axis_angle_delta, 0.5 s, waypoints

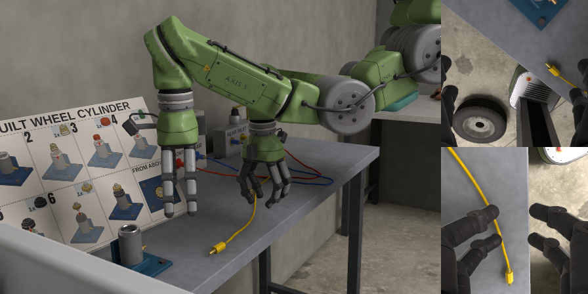R 424 128 72, -1 -2 -100, -91 42 0, 31, tips 18 -23 147, 18 23 147, -18 23 147, -18 -23 147. L 535 374 170, 0 0 -100, 28 -96 0, 126, tips 18 74 147, 18 -74 147, -18 -74 147, -18 74 147. Base. Camera 286 1095 453, 23 -94 -26, -97 -23 -4

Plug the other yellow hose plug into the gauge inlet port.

right position: 0.1 0.5 -0.1; rotation: -0.91 0.41 0.11 0.3; gripper: 3.1; thumb: 0.0 -0.1 0.0; index: 0.0 0.0 0.0; middle: 0.0 0.0 0.0; ring: 0.0 0.0 0.0
left position: 0.2 0.5 -0.4; rotation: -0.88 0.47 0.00 0.4
base: 5.7 9.5 0.1
